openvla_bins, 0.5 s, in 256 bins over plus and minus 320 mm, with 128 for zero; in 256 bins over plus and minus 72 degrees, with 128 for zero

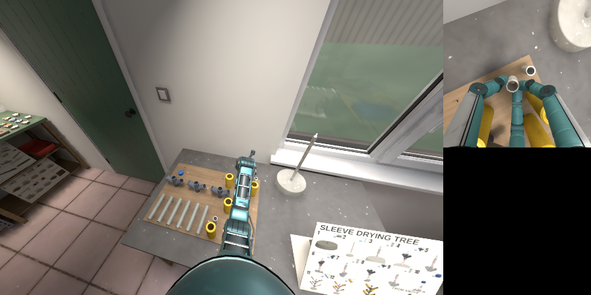R 156 164 851, 33 58 74, 36 65 -67, 12, tips 0 -27 157, 8 5 152, -6 4 152. Base. Head 8 43. Camera 791, 0 -73 -68

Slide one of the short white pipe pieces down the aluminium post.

151 85 105 128 129 140 1 128 128 128 128 128 128 128 128 128 128 128 128 128 128
